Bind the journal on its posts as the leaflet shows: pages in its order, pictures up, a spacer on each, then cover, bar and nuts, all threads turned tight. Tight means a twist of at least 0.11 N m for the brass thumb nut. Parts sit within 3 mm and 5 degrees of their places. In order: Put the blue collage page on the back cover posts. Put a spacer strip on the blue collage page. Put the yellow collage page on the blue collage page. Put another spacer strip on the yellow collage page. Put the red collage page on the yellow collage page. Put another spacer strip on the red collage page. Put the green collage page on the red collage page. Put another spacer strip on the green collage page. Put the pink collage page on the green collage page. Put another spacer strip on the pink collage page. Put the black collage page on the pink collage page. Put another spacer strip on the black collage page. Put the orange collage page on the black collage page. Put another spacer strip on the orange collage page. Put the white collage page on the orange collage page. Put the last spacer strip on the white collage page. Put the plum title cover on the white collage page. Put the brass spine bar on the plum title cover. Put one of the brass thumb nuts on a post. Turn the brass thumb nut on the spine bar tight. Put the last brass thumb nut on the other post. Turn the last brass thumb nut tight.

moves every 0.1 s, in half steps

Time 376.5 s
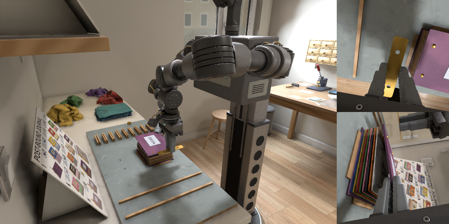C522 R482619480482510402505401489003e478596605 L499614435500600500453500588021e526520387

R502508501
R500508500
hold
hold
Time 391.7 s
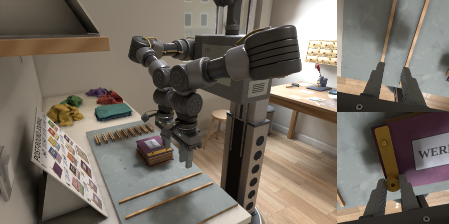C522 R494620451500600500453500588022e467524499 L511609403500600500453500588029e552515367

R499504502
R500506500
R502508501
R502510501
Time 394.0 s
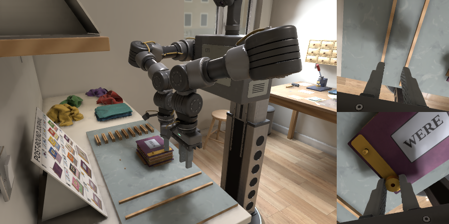C522 R494622451500600500507500600022e466529499 L511609403500600500453500588029e552515367

R499502502500608500500e500502500 Le500498500
R500502504500608500500e499498502
R500502504500610500500
R500502504502608501500e498500499
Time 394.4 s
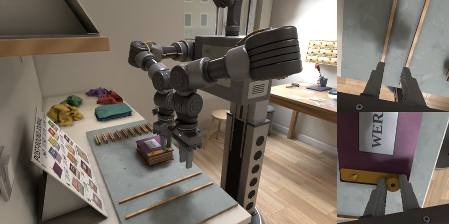C522 R494622451500600499567500574022e466529500 L511609403500600500453500588029e553516367

R501502503502608501500e502502496
R503502504500608500500e504496497 Le498500499
R503502504500610500500e500502500
R503502504500608500500
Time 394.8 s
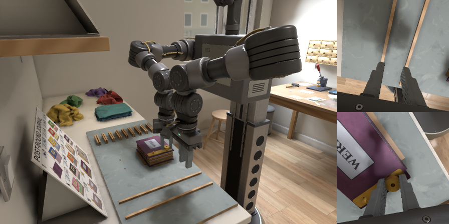C522 R495622451500600499600500507022e466529499 L511609403500600500453500588029e552515367

R501502503501610498500e500508500 Le499502502
R502502501501602498500e501498498
R502502501500566500500
R501502503500526500500
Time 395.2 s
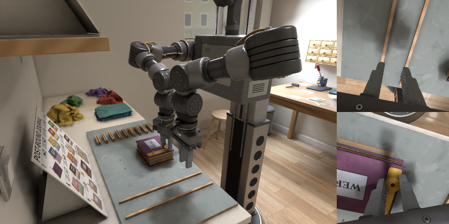C522 R495622451500600499583500444022e466529499 L511609403500600500453500588029e552515367

hold
hold
R500500500500500500500
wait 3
R500500500500500500510
hold
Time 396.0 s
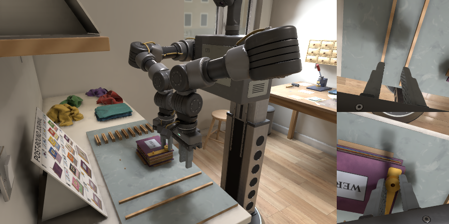C522 R495622451500600500582500442022e466530499 L511609403500600500453500588029e552515367

hold
hold
R500500500500496500500
R501500503500462500500
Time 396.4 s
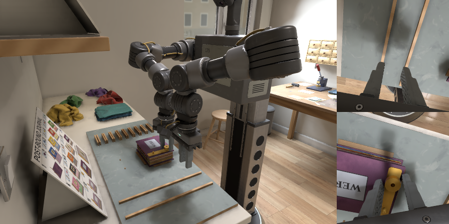C522 R495622451500600500583500445032e466530499 L511609403500600500453500588029e552515367

R501502503500418500500
R500502500500390500500e508474493
R501500498500382500500
R498498499500382500500
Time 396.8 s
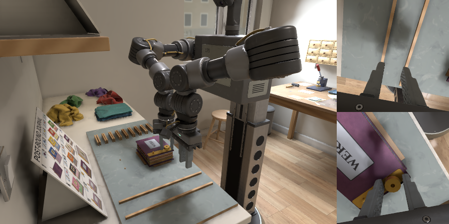C522 R495623451500600500599500516032e467525498 L511609403500600500453500588029e552515367

R500498500500384500500e514464491
R500500500500382500500
R500500500500382500500
R500500500500382500500e506484497
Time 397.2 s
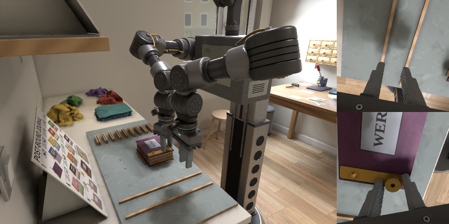C522 R494623451500600500554500584032e470519497 L511609403500600500453500588029e552516367

R500498500500382500500
R500500500500384500500e500498500
R500498500500382500500e500500500
R499500502500382500500e496504503
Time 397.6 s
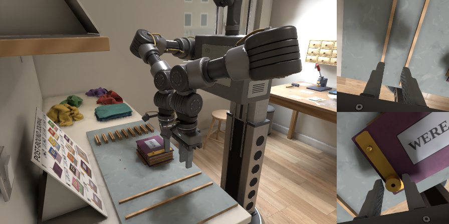C522 R494623451500600500486500599032e471518496 L511609403500600500453500588029e552515366

R499500502500382500500
R500500500500382500500e496502503
R500498500500382500500e497504501
R500500500500384500500e496504503
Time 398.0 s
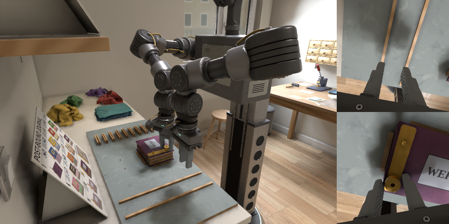C522 R494622451500600500412500548032e471518496 L511609403500600500453500588029e552515366

R500500500500384500500e499494502
R502500501500382500500e500500500
R500498500500382500500e496502503
R500500500500380500500
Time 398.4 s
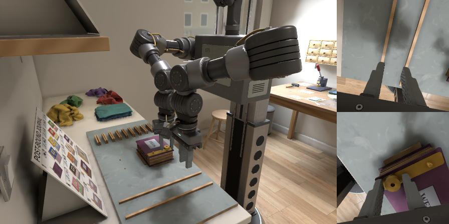C522 R494622451500600500406500467032e471518496 L511609403500600500453500588029e552515366

R500500500500382500500e500500500
R502500501500384500500e500500500
R500500500501384498500e496504503
R499498502501382498500e504498497
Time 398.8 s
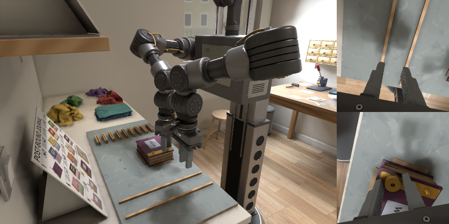C522 R495622451500600500451500413032e471518496 L511609403500600500453500588029e552515367

R500498500500384500500e500500500
R500500500500382500500
R500500500500384500500
R500498500500418500500
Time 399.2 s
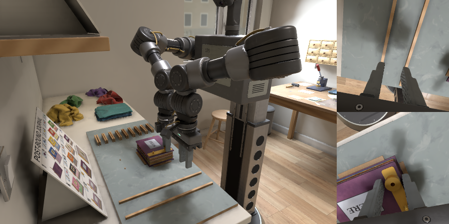C522 R494622451500600500530500405032e472515495 L511609403500600500453500588029e552515367

R502500501500464500500
hold
hold
hold
R500498500500500500468
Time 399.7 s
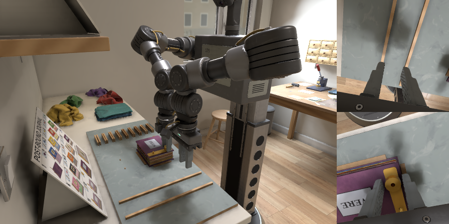C522 R495622451500600500545500411032e473514495 L511609403500600500453500588029e552515367

hold
hold
hold
R500500500500518500500
